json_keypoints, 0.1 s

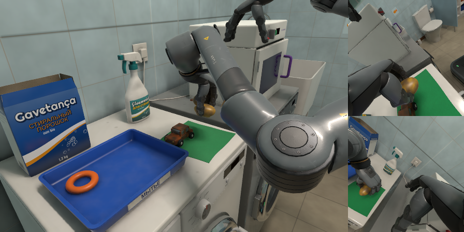R 501 35 313, 0 0 -100, 100 0 0, 96, tips 17 -13 122, 29 106 124, 6 107 125, -18 107 121. L 553 177 114, 0 0 -100, -9 100 0, 31, tips 17 -21 123, 25 -69 125, 6 -69 124, -14 -68 121. Camera 212 734 396, 59 -69 -43, -77 -63 -4
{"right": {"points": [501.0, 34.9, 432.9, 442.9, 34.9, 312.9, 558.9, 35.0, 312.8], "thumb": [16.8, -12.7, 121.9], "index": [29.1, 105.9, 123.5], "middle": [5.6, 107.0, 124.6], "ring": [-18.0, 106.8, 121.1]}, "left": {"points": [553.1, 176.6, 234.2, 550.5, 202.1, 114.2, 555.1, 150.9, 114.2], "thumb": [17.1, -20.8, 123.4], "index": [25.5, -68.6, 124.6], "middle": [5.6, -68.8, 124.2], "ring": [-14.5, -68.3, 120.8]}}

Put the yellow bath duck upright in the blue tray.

{"right": {"points": [500.7, 35.3, 433.1, 442.6, 35.3, 313.1, 558.6, 35.3, 313.0]}, "left": {"points": [554.6, 191.1, 234.0, 551.6, 209.0, 114.0, 557.0, 173.0, 114.0], "thumb": [18.1, -34.4, 120.8], "index": [24.5, -61.5, 122.9], "middle": [5.6, -65.1, 123.1], "ring": [-14.5, -67.3, 121.0]}}
